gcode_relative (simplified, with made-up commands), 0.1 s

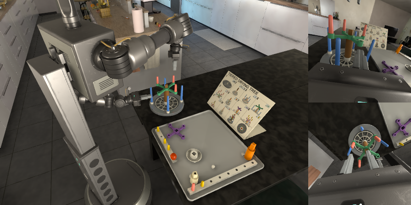R 609 -78 1109, -2 2 -100, -69 -73 -1, 39. L 410 -28 944, 84 -54 0, -54 -84 0, 0. Base. Camera -272 -827 1753, 52 57 -64, 71 -70 -5

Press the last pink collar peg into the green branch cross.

T1 G91 G1 X-14.7 Y-16.4 Z7.0 A0.4 B0.3 C1.2 S38.8
T2 G91 G1 X11.6 Y-7.0 Z-2.7 A0.0 B0.0 C0.0 S0.4
